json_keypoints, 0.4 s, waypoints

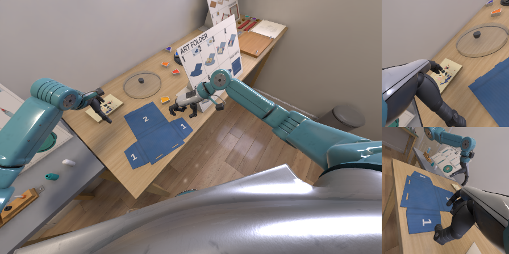R 471 -74 64, -4 23 -97, 25 94 21, 37, tips 15 11 114, 15 82 114, 6 44 74. L 579 245 77, -3 -17 -98, -94 -33 8, 96, tips 15 25 116, 21 -118 116, 4 -119 118. Base. Camera 141 -19 526, 49 -14 -86, -27 -96 0
{"right": {"points": [475.8, -101.7, 180.3, 463.8, -101.0, 57.5, 478.3, -46.8, 69.8], "thumb": [15.5, 10.7, 113.6], "index": [15.0, 82.5, 114.3], "middle": [6.1, 43.7, 74.4]}, "left": {"points": [582.1, 265.5, 194.6, 524.2, 225.6, 81.4, 633.4, 263.5, 71.7], "thumb": [15.1, 24.7, 115.7], "index": [21.2, -118.4, 116.3], "middle": [4.2, -119.2, 117.8]}, "base": [0.0, 0.0, 0.000]}

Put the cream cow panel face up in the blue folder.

{"right": {"points": [471.1, -133.1, 185.9, 464.3, -111.8, 64.5, 464.8, -58.7, 87.7], "thumb": [15.4, 10.6, 113.6], "index": [14.9, 82.9, 114.6], "middle": [6.1, 43.7, 74.9]}, "left": {"points": [654.6, 284.2, 194.6, 607.8, 247.8, 75.2, 702.7, 314.4, 74.0], "thumb": [14.3, 24.6, 115.5], "index": [21.2, -118.2, 116.5], "middle": [3.8, -119.2, 118.2]}, "base": [0.1, -0.1, 0.000]}
